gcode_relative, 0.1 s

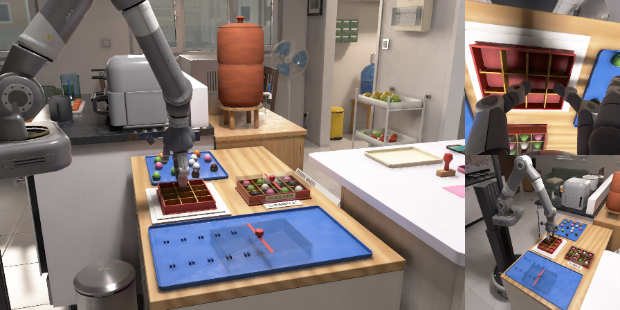R 490 -2 73, 2 8 -100, 22 97 8, 42, tips 0 -34 176, 30 125 157, 0 31 178, -30 125 157. Base. Camera -8 -1214 535, 47 83 -29, 87 -50 -1

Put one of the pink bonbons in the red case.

G91 G1 X2.9 Y23.9 Z0.1 A-0.6 B0.2 C1.1 S39.2
